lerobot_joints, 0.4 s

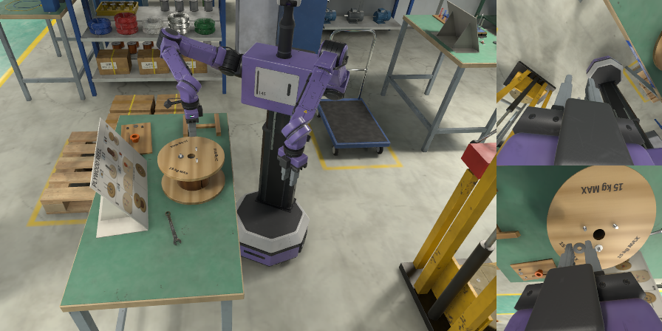R joints 135 57 50 116 -40 -97 -48, 448 -247 1098, 0 -1 -100, 81 59 -1, 23. L joints 144 -2 4 82 19 -72 -2, 573 214 1114, 0 0 -100, -44 -90 0, 28. Torso joints 827. Base. Camera 1500 407 1981, -71 -27 -66, -38 92 3
{"right_j1.pos": 134.9, "right_j2.pos": 56.9, "right_j3.pos": 49.9, "right_j4.pos": 115.8, "right_j5.pos": -40.4, "right_j6.pos": -96.6, "right_j7.pos": -48.3, "right_grip.pos": 25, "left_j1.pos": 143.6, "left_j2.pos": -1.8, "left_j3.pos": 3.7, "left_j4.pos": 82.4, "left_j5.pos": 18.8, "left_j6.pos": -71.8, "left_j7.pos": -1.5, "left_grip.pos": 30, "t1.pos": 826.9, "forward.pos": 0.0, "left.pos": 0.0, "turn_left.pos": 0.0}

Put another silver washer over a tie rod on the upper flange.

{"right_j1.pos": 130.6, "right_j2.pos": 53.1, "right_j3.pos": 50.0, "right_j4.pos": 115.0, "right_j5.pos": -44.3, "right_j6.pos": -90.3, "right_j7.pos": -48.5, "right_grip.pos": 21, "left_j1.pos": 143.7, "left_j2.pos": -1.7, "left_j3.pos": 3.7, "left_j4.pos": 82.5, "left_j5.pos": 18.8, "left_j6.pos": -71.8, "left_j7.pos": -1.6, "left_grip.pos": 30, "t1.pos": 826.9, "forward.pos": 0.0, "left.pos": 0.0, "turn_left.pos": 0.0}
